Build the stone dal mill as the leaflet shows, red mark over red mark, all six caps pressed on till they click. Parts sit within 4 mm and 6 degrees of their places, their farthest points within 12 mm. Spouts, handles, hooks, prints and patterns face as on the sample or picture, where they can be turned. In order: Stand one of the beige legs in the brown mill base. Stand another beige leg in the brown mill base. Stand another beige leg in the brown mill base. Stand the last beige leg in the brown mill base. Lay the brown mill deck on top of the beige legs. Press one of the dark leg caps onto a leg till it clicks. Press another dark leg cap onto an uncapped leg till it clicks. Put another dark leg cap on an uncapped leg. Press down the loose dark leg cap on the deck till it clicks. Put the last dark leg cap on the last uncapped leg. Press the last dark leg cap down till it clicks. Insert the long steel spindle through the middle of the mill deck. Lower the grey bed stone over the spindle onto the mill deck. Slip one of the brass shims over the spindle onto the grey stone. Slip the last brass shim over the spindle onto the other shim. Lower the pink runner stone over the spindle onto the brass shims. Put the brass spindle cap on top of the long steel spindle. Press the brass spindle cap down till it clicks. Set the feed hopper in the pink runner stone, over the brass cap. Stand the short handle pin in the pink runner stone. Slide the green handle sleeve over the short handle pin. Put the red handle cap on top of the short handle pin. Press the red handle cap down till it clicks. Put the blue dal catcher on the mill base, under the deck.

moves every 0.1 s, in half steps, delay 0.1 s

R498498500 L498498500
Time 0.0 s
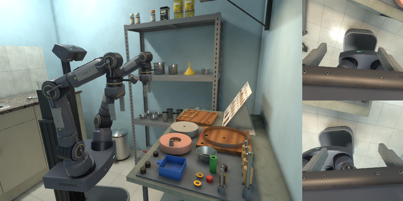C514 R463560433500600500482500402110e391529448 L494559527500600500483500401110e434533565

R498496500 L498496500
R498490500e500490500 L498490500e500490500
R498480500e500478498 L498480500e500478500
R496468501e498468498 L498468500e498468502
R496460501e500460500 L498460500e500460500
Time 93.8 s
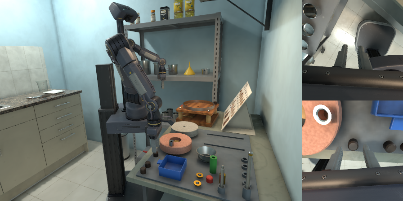C514 R502612444500600500471500404044e464487457 L526573641500600500505500400021e457476639

R498526501e487530468
R498518501e489520479
hold
R500502500
hold
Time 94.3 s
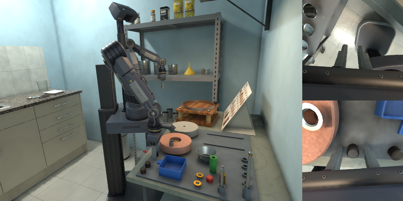C514 R502619444500600500471500404044e461494449 L526573641500600500505500400021e457477639

R501500502500500500460
R500500500500500500460
R498498501500500500460
R498498501
hold
R500500500500500500470
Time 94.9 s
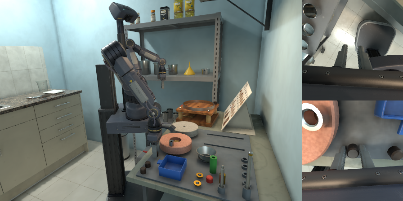C514 R502619444500600500471499404025e461494449 L526573641500600500505500400021e457477639

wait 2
R500494500
R500486500
R500466500
R498446501
R503428508
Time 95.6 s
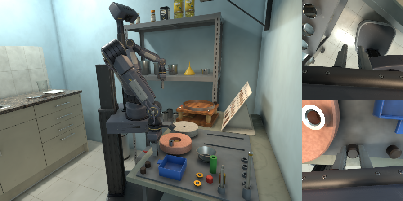C514 R502616444499600500471499404025e461492452 L526573641500600500505500400021e457477639

R508420521499496498500
R514432529499492498500e544432598
R515458531500492500500e549454573
R514480529502492499500e534476545
R513488527502492499500e519486530
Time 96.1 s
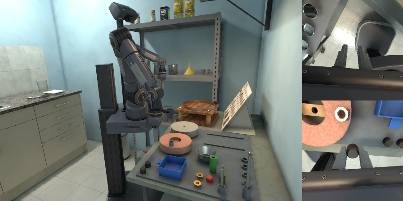C514 R504600449500600499475499403025e468476473 L526573641500600500505500400021e457476639

R512488526502492499500e503492519
R513488527500492500500e484500505
R513486532500492500500e467504497
R526480552500486500500e461508491
R538476575500480500500e467510490
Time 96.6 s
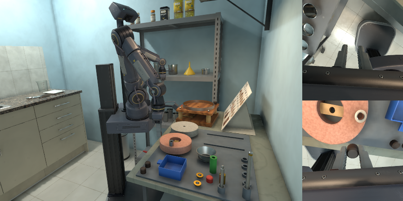C514 R508597456500600499482499402025e467475477 L526573641500600500505500400021e457476639

R548474593500476500500
R550474596500474500500
R552474597502474499500
R551478595502474499500
R552478597502474499500
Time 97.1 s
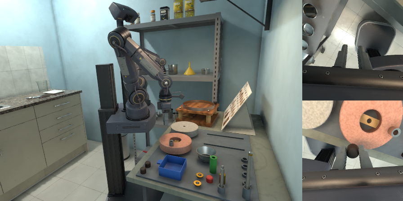C514 R520590478500600499502499400025e465475476 L526573641500600500505500400021e457477639

R551478595503474501500
R554480596503474501500
R555482598502472499500
R555482598502474499500
R552482597502474499500
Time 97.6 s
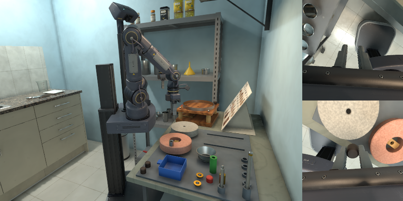C514 R533585503500600499525499403025e481472483 L526573641500600500505500400021e457477639

R551484595502474499500
R554486599502472499500e557498568
R554486599502474499500
R552488597502474499500
R550490596502474499500
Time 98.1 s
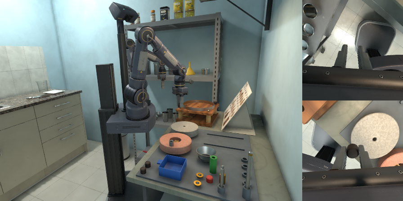C514 R547581528500600499547499412025e496471499 L526573641500600500505500400021e457477639

R548490597500474500500
R547492600500472500500
R546492599502472499500
R544494598502474499500
R543494601502474499500
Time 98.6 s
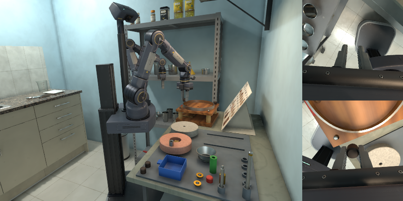C514 R560579554500600499567499426025e509475515 L526573642500600500505500400021e457477639

R540496600500474500500
R540498600502474499500
R537500600502474499500
R535500599502474499500
R530500599502476499500
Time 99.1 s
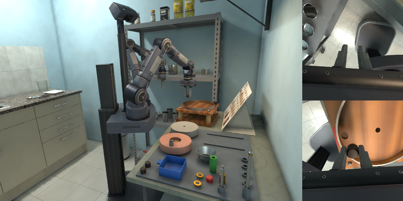C514 R571579580500600499583500444025e520485531 L526573642500600500505500400021e457477639

R527502599502476499500
R522508583502478499500
R519514566500482500500
R511518540500490500500
R505518518
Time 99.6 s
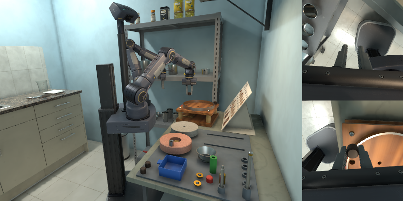C514 R578581604500600500592500461025e528499547 L526573642500600500505500400021e457477639

R500512504
R499504498502500499500
hold
hold
hold
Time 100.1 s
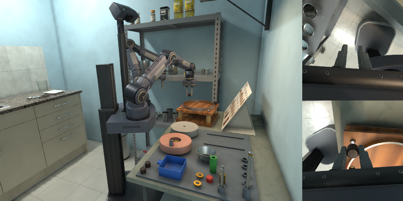C514 R579584606500600500593500463025e529502549 L526573642500600500505500400021e457477639

hold
R496496498
R495496496
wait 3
R499506498
R499516498
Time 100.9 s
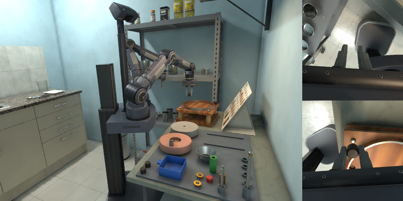C514 R578584606500600500593500463025e529502549 L526573642500600500505500400021e457477639

R501528497
R501532497
R499530498
R499522498
R499514498
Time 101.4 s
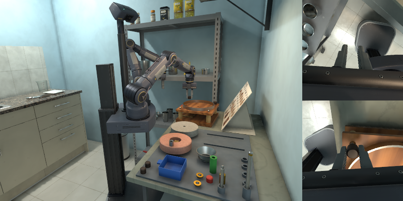C514 R579590606500600500593500463025e531504550 L526573642500600500505500400021e457477639

R499512498
R499514498
R499514498
R498516497
R496516498
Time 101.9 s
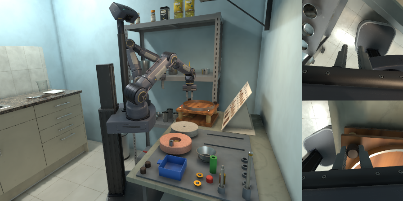C514 R579594606500600500593500463025e531506551 L526573642500600500505500400021e457477639

R499516498
R499516498
hold
R498516497
R498514497
